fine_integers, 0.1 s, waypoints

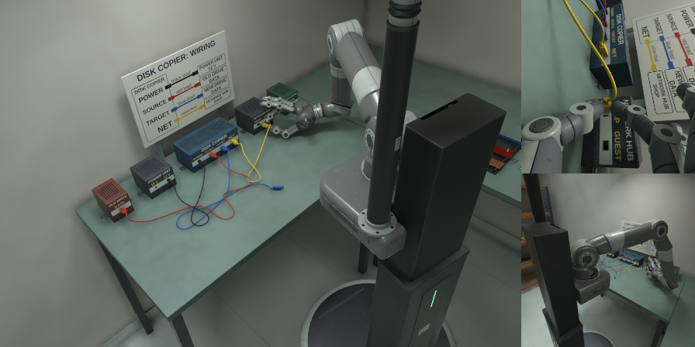R 687 -14 64, 49 85 -19, 33 2 94, 7, tips 0 -18 175, 30 95 176, 0 13 178, -30 95 176. Base. Camera -544 704 1082, 66 -35 -67, -53 -84 -9
68654,-1394,6364,9021,21243,18932,749,0,-1801,17518,3034,9484,17594,0,1278,17768,-3034,9506,17631,0,0,0

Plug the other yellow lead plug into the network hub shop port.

69187,-1321,6148,9105,21205,18797,0,0,-1335,17333,3034,9520,17570,0,546,17460,-3034,9501,17636,24,4,-5
